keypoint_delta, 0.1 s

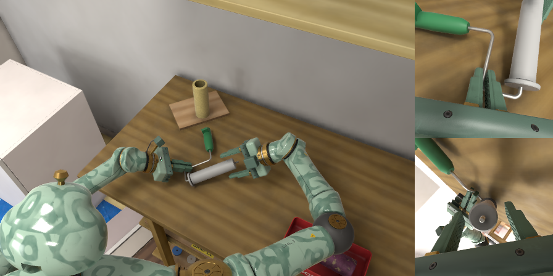R 15 930 676, -84 53 14, 36 72 -59, 62. L -121 977 708, 84 51 20, 23 1 -97, 6. Base. Camera 1778, -4 76 65, 100 6 0

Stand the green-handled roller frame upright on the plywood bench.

R485510502500501501500501501 L500501500499499506501499495 B500500500
